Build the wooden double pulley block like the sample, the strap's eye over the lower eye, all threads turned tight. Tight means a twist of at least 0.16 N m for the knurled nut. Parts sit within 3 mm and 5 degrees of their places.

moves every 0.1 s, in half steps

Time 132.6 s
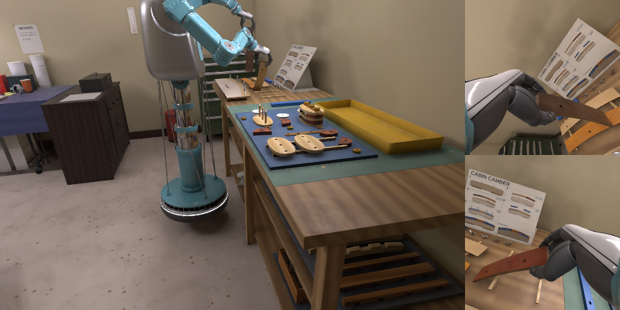C525 R542552686506589544600493500036t516521624i521580625m504566623e489527598 L525506765508595531404515477037t515481624i521422625m505436621e449450799

R508548454511502504500
R509550455510500505500
R508552457510500505500e476502460
R507554462511502504500e476502465
R507558465510502502500i498474494m500498499
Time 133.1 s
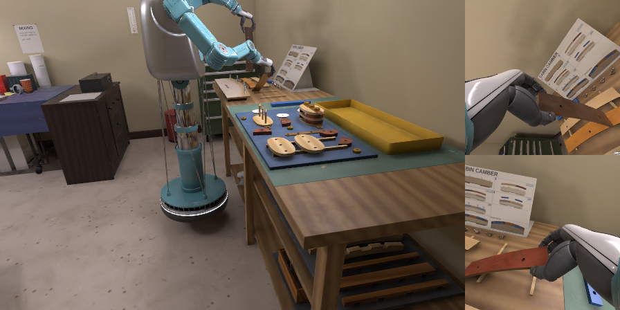C525 R544565675503585553600497499037t515521624i522580625m504568624e481529586 L525506765508595531404515477037t515481624i521422625m505436621e449450799

R504560468508500503500
R505560469510500505500
R506558474510502505500
R505556478508502503500
R503546485507500502500
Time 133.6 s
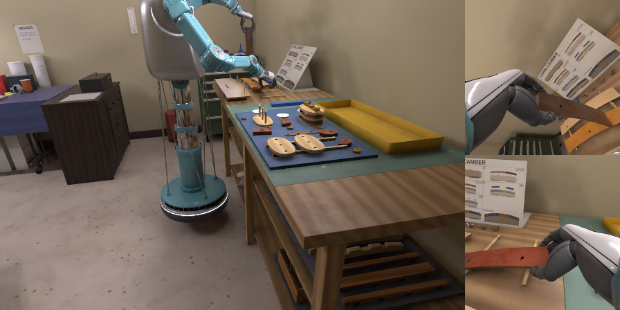C525 R545582668500579561600501498037t515521624i522580625m504568624e476531583 L525506765508595531404515477037t515481624i521422625m505436621e449450799

R501538489504500502500
R502532493504500502500t504524494i498476495m501499500
R500530494504500502500t503518496i498480496m501500500
R500530494504500502500
R500530494504500502500
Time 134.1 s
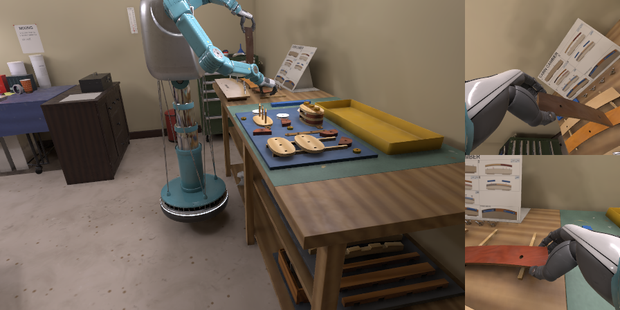C525 R546590666499576565600503498038t516520624i523580625m504568624e474532584 L525506765508595531404515477037t515481624i521422625m505436621e449450799

R500530494505500503500t502521495i497479496m501499499
R502528496504500502500t503523494i497477495m501498498 Li499526493m500500501
R503518497t503525493m501497498
R502506499500502500500i498476495
Rt502525493m501498499
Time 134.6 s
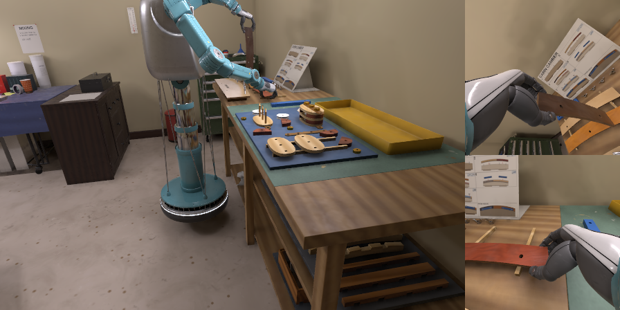C525 R546595665498574568600505498038t516520624i521580625m504567623e475533585 L525506765508595531404515477037t515481624i521422625m505436622e449450799

hold
Lt504474493
hold
hold
R502502499
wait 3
R500500500500500500500t501513498i499488499m500499500
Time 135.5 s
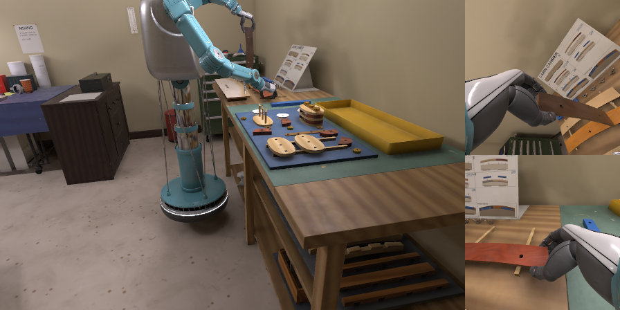C525 R546595665498574567600505498038t516520624i521580625m504568623e475533585 L525506765508595531404515477037t515481624i521422625m505436622e449450799

R500502500t501500500i500499500m500499500
Rt500499500i500501500m500501500
Rt500499500i500501500m500502500
R500500500t500499500i500502500m500503500
Rt500498500i500502500m500503500
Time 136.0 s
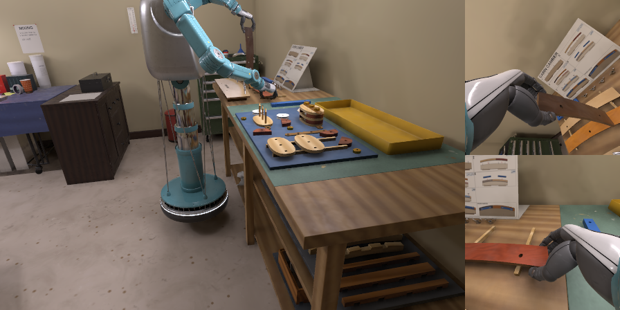C525 R546595665498574568600505498043t516518624i522582625m504570624e475533585 L525506765508595531404515477037t515481624i521422625m505436622e449450799

Rt500490500i499508500m500514501
Rt500486500i499513500m501520501
Ri500510500
Ri500503500
Ri500498500m500502501
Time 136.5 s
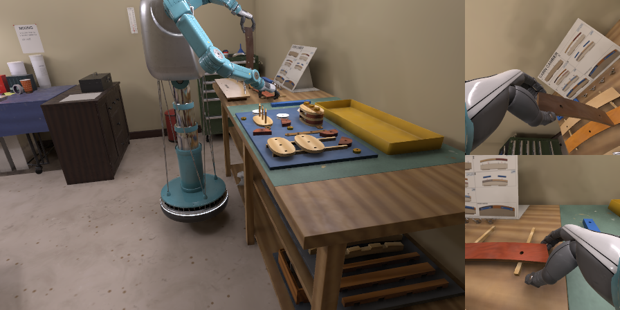C525 R546595665498574567600505498072t516504624i521594625m504590625e475533585 L525506765508595531404515477037t515481624i521422625m505436622e449450799

Rt499499500
hold
R500502500
Ri500499500
R500500497i500498500
R500500494m500501500
R502500490
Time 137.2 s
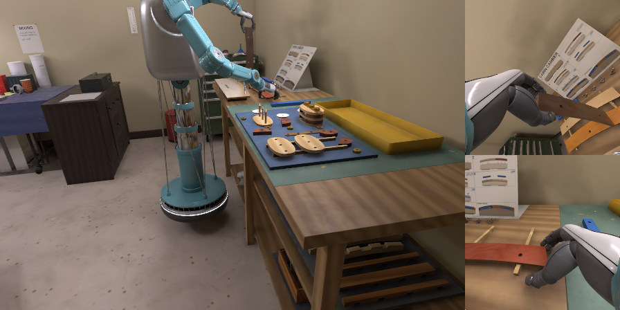C525 R546595665498574567600505498072t515503624i521591625m504590626e475533585 L525506765508595531404515477037t515481624i521422625m505436622e449450799

R502500487m500501499
R503500485 Lt504474494i499525494m500501499
R501500483
R503498482
R503494482m500500501
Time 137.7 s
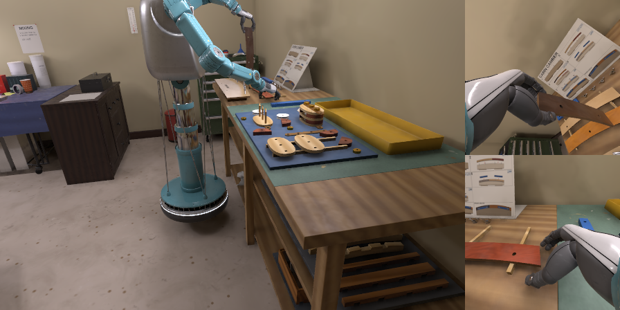C525 R547595661498574567600505498072t515503624i521590625m504591625e475531582 L525506765508595531404515477037t515481625i521422625m504437622e449450799

R503490482
R501482483
R501470486
R502472487e507480478
R500486494 Lt503473493i500525493
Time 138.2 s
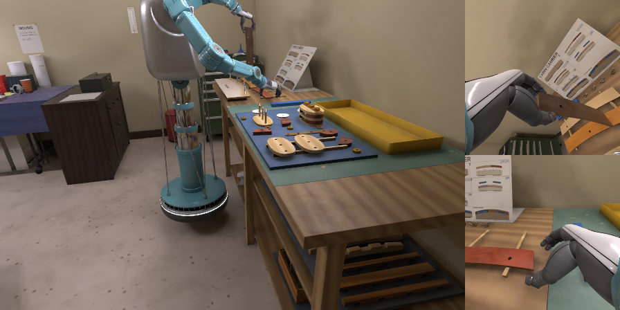C525 R547590656498574567600505498072t515503624i521590625m504591626e476528577 L525506765508595531404515477037t515481625i521422625m504437622e449450799

hold
hold
hold
R499478493494500500500t500494500i500506500m500505500 L511504482496500498500
R497454484490498501500t500491500i500509500m500509500 L525510465490500498500
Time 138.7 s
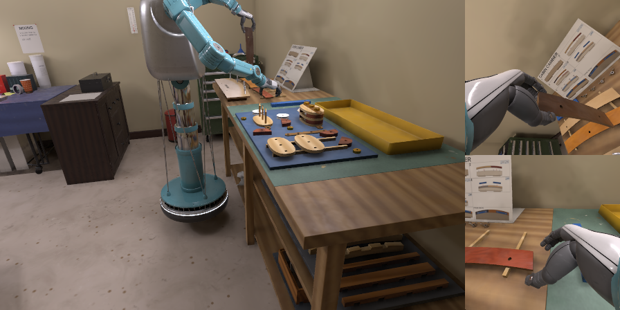C525 R547588656498575566600505498074t515502624i521592626m504592626e476526576 L525506764508595529404516477037t514481625i522423625m504437622e450450798

R494432474484498500500 L538516446486500499500t505473493m500498501
R485422468479498500500 L548518433482500497500
R473424462472496501500 L554520422479498497500e563498457
R462436459466492500500 L559522418476498497500e563500451
R455452457465488499500 L559526415476500497500
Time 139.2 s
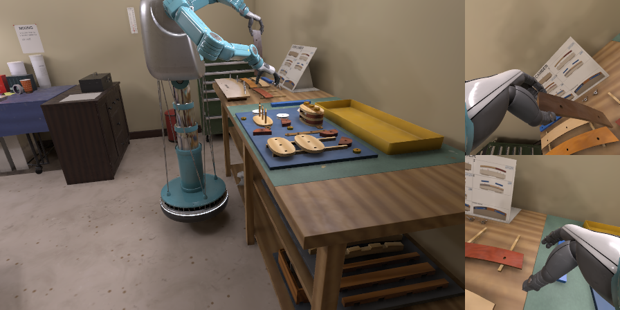C525 R542570646497588548600504500090t515494624i521600625m504600626e476516564 L538511745510599513405513473038t515481625i522423625m504435622e465450788

R452464457466488497500 L558526417476500494500
R451468458465488496500 L553528418478500495500
R451468458465488496500 L547530423478500495500
R451468458465488496500 L541534428479498494500e540524458
R449470459465488496500 L534538432480498496500
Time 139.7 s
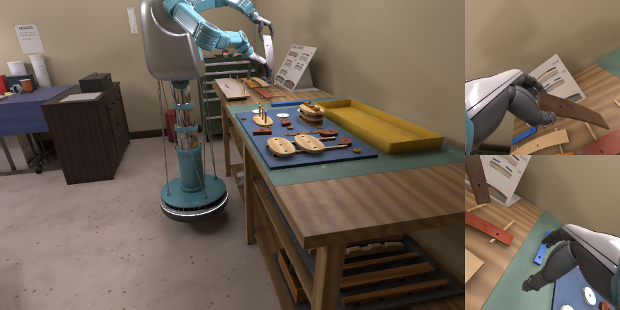C525 R529561633497598518600501510090t515494624i521600625m504600626e473506556 L552520723513599493405510470038t515481625i522423625m504435622e479457776

R457474465469490495500 L529540436483500496500
R468480472478492495500 L525540440483500496500t505472493i498526493m500501500
R483490486487496498500 L523540441483500496500
L522542442483500496500
L520544443485500495500e521536463
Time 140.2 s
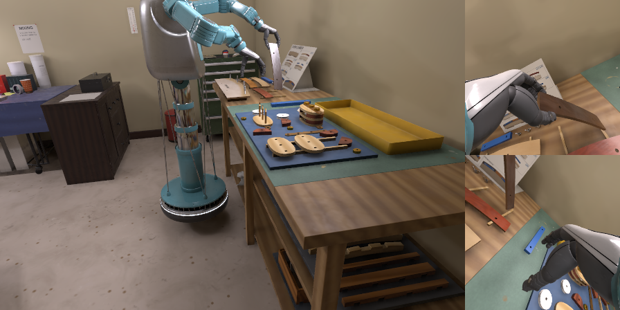C525 R522557627501600500599499515090t515494624i521600625m504600626e471503554 L559531706516596478406508468037t516482625i521423625m504436622e487467766

R500500500 L518544450486498496500
L511544467
L504544489496500498500t504473493i499525494
L499544511496500498500
L495544531492498499500
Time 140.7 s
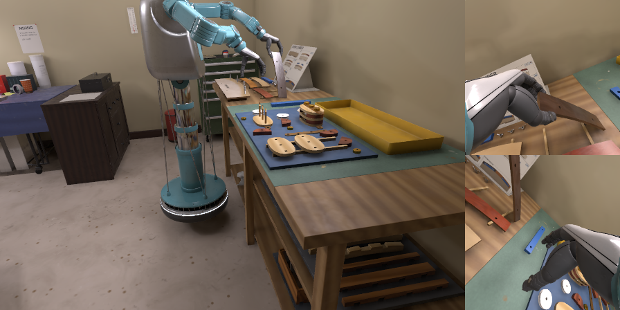C525 R522557627500600500599500515090t515494624i521600625m504600626e471503554 L562543699518594472406508467037t516481625i520422625m504436622e489476761

L492544543489498499500
L492542552487498498500e478526545
L491544555487498498500
L490548553487498500500
L490552550487498500500
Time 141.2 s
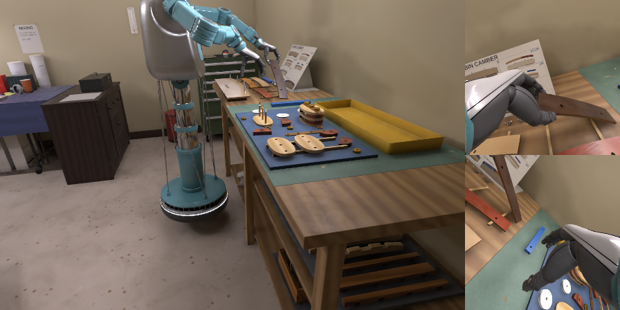C525 R522557627500600500599500515090t515494624i521600625m504600626e471503554 L560553710519591463407506465038t516482625i520423625m504436623e483484772

L492552546486498499500
L492556543486498499500
L494558539489500499500t502473493i500525494e477536520
L494560536489498499500e479540513
L495562534489498499500e478546508
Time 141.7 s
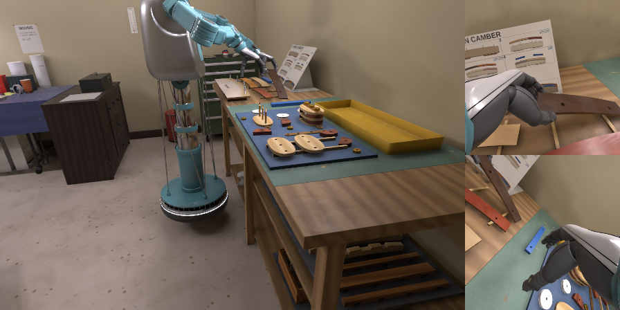C525 R522557627500600500599500515090t515494624i521600625m504600626e471503554 L558569722520585451407501463038t516481625i522423625m504435623e477495779

L493562529487498500500e479548503
L495562525487500500500e480548496
L497552518489500499500e484542493
L498542513493500498500
L498534510494498500500
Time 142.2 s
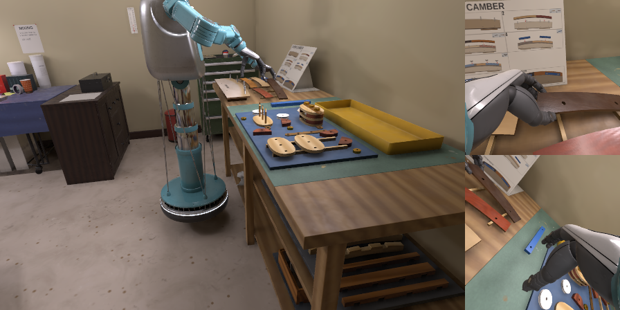C525 R522557627500600500599500515090t515494624i521600625m504600626e471503554 L557584728521579442407498463038t515481625i522423625m504434623e472507778

L499532508496498501500
L501532507494500500500t502481496i498520496m500500499
L500532506494500500500t502483496i498519496
L498532507493500501500
L500528506494498500500t502481496
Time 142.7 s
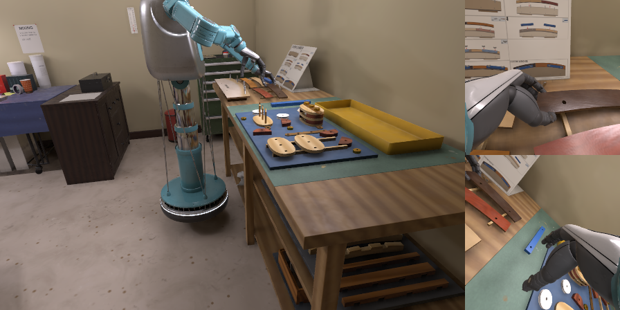C525 R522557627500600500599500515090t515494624i521600625m504600626e471503554 L556591730521576438407495462039t515482624i522423625m504434623e470514774

L498518504497498500500t502476495i499522495m501502499
Lt502475494i499523495
Lt502472494i498525494m501505499
Lt502470492i498527493m501506498
L500502500t502476495i498521496m501504499
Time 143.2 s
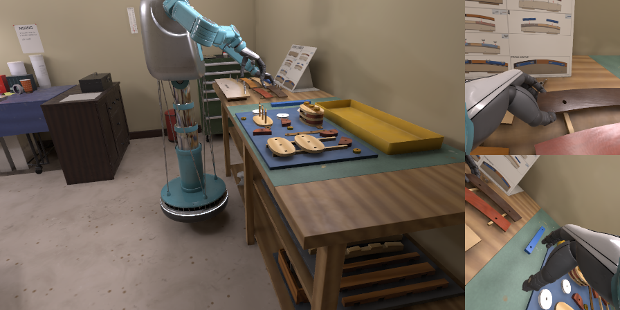C525 R522557627500600500599500515090t515494624i521600625m504600626e471503554 L556594730521574436408494462038t515482624i522423625m504435623e469516773

Lt501492499i500507499m500501499
L502502499t500501500i500499500m500499500
Lt500501500i500498500m500498500
Lt500501500i500498500m500497500
Lt500502500i500498500m500497500
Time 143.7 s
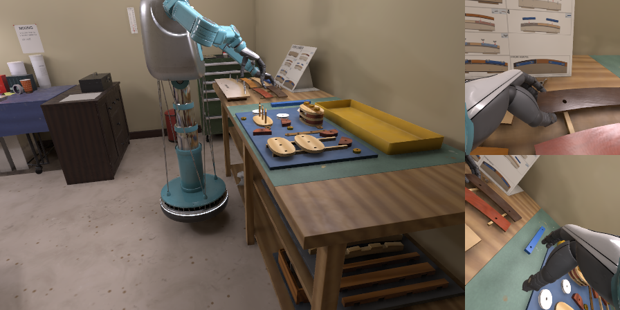C525 R522557627500600500599500515090t515494624i521600625m504600626e471503554 L556595730521574437408494462043t515484625i523420625m504433623e469516773

Lt500505500i500495500m500491501
Lt500510500i499490500m500482501
Li499492500m500483501
Li499497500
Lt500502500i499501500m501496501
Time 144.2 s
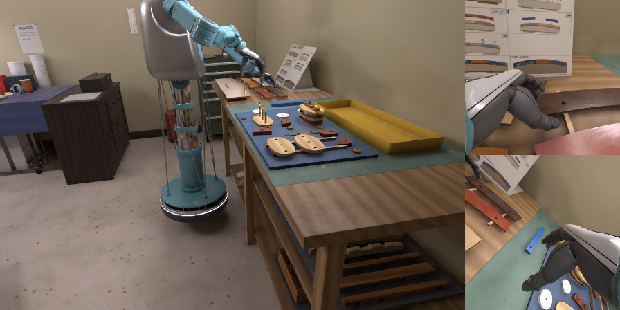C525 R522557627500600500599500515090t515494624i521600625m504600626e471503554 L556595730521574437408494462067t515494625i522411625m504413625e469516773

hold
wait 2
L500502503
hold
L500502503
L500500506
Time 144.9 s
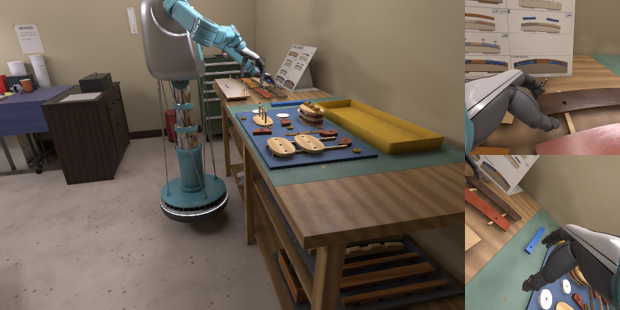C525 R522557627500600500599500515090t515494624i521600625m504600626e471503554 L556595731521574437408494462067t515494625i521412625m504412625e469516773

L499500511
L497500515
L497500515
L497498515
L497494515
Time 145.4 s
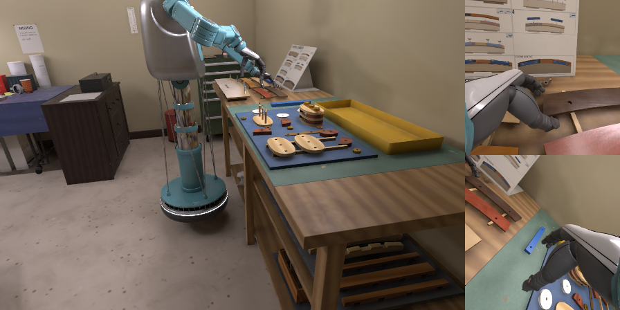C525 R522557627500600500599500515090t515494624i521600625m504600626e471503554 L556595734522574437408494462067t515494625i521412625m504412625e468516774

L496490514
L495484512
L493472511
L494464508
L495476504
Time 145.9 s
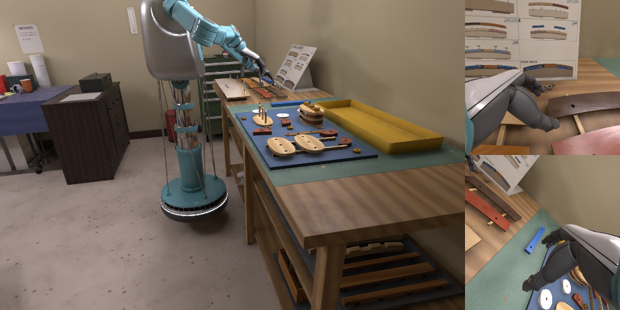C525 R522557627500600500599500515090t515494624i521600625m504600626e471503554 L554589737522574437408494462067t515494625i521412625m504412625e467511780

L498492501
hold
hold
L497476500504502502500t500506500i500494500m500494500
L490452501511502504500t500508500i500491500m500491500
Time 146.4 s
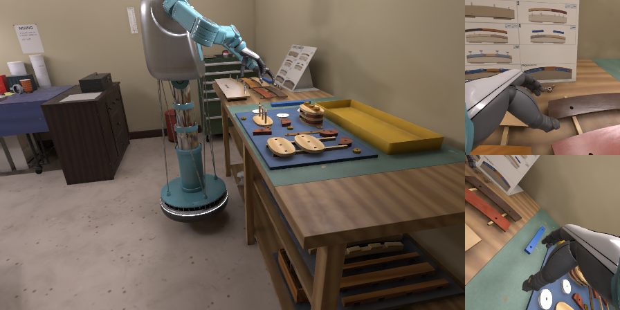C525 R522557627500600500599500515090t515494624i521600625m504600626e471503554 L554584737521576438408494462073t515497625i521409626m504409626e467508782

L486428502516500507500e517410533
L479416503521500509500e518392530
L470412505525504510500
L458420507529510512500t500501500
L444438511530514511500e490416522
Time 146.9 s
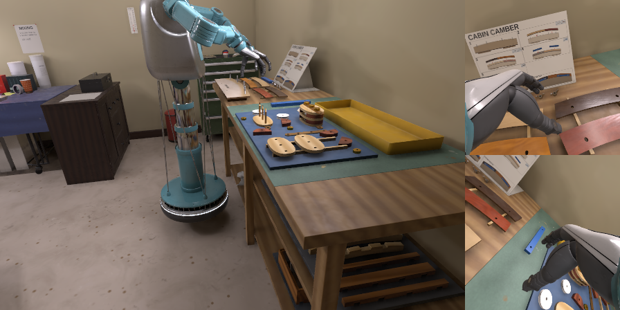C525 R522557627500600500599500515090t515494624i521600625m504600626e471503554 L545564739512589456407495465084t515503625i521404625m504404625e470482789

Re504494499 L437456512529518509500e472450529
L432474513528522508500e462476533
L431482514528526505500e458494531
L427490513528526505500e454504532
L429488513528524502500
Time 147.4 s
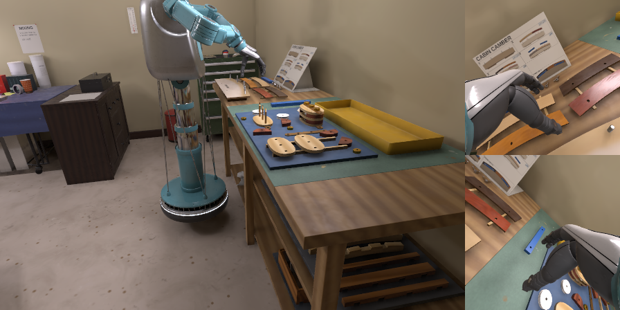C525 R522557627500600500599500515090t515494624i521600625m504600626e472502554 L526558744501598479401497484085t515503625i521404625m504404625e459476798

L428492514527524501500
L432490513526524499500e454506523
L439494512523520499500
L452496509518516500500
L474498504
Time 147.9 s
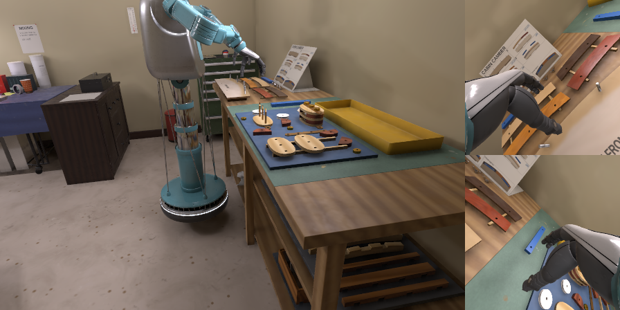C525 R522557627500600500599500515090t515494624i521600625m504600626e472501554 L511556748500600500400500501085t515503625i521404625m504404625e449477803

L493498501503502500500
hold
L500500500500500500500
hold
B500496501
B499489503
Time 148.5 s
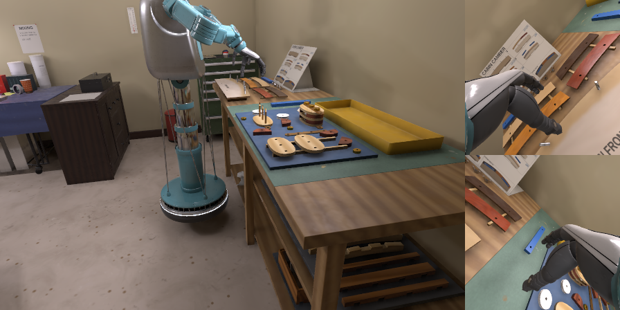C525 R522557626500600500599500515090t515494624i521600625m504600626e472501553 L510556747500600500400500502085t515503625i521404625m504404625e448477803

B498480505
B498472507
B498465509
B497459510
B496453512
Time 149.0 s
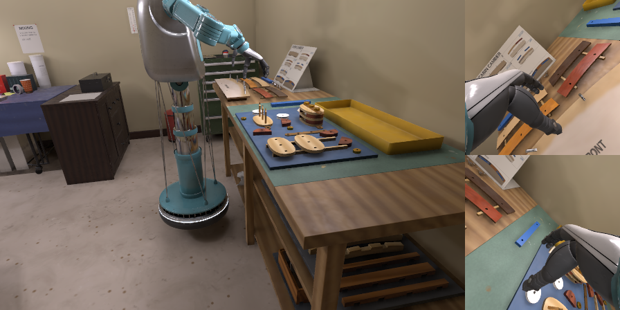C525 R525557611500600500598500518090t515494624i521600625m504600626e477501538 L509556731500600500400500498085t515503625i521404625m504404625e446477787

B496447513
B496442514
B496439516
B496436517
B496433517
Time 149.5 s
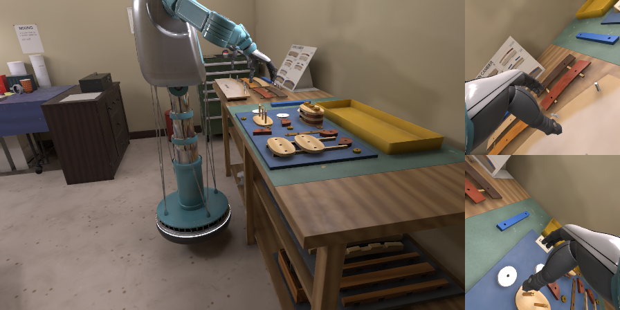C525 R531557583500600500597500524090t515494624i521600625m504600626e487501509 L509556703500600500400500492085t515503625i521404625m504404625e442477756

B496431517
B496431517
B495432517
B495433517
B496435517
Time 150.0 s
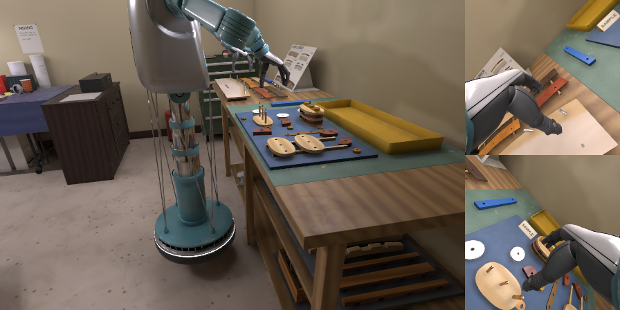C525 R541557553500600500595500531090t515494624i521600625m504600626e502501476 L510556670500600500401500486085t515503625i521404625m504404625e440477719

B496439516
B496443514
B497447513
B497453512
B497459511
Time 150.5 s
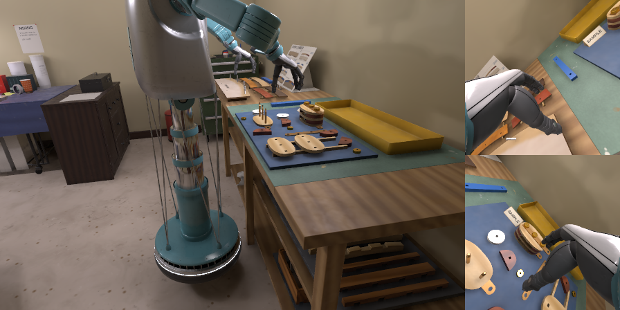C525 R550557529500600500593500536090t515494624i521600625m504600626e516501449 L513556645500600500402500480085t515503625i521404625m504404625e440477689

B497466509
B498473507
B499481504
B499489503
hold
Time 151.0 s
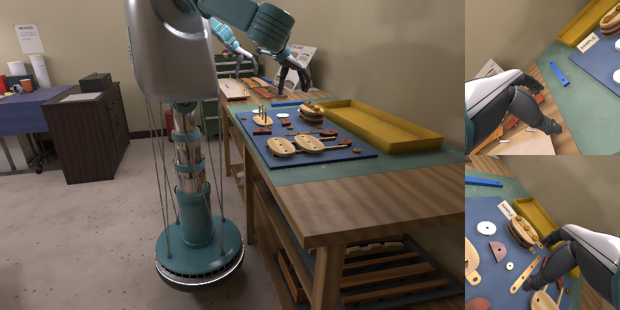C525 R554557520500600501593500538090t515494624i521600625m504600626e522501438 L514556635500600500402500478085t515503625i521404625m504404625e441477675

hold
hold
hold
hold
hold
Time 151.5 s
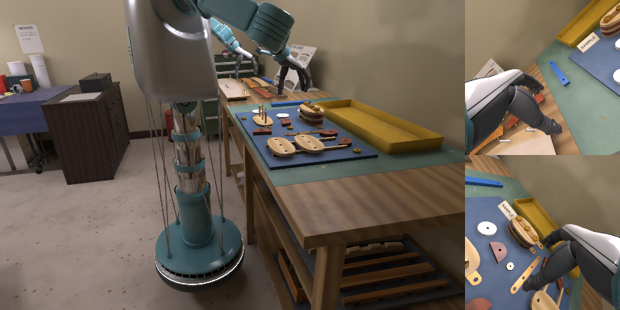C525 R553557521500600500593500538090t515494624i521600625m504600626e522501438 L514556636500600500402500478085t515503625i521404625m504404625e441477676

hold
R503502500t500501500
R519512492500498500500t500505500i500495500m500496500
R540526482500494500500
R565542471500490500500m500496500
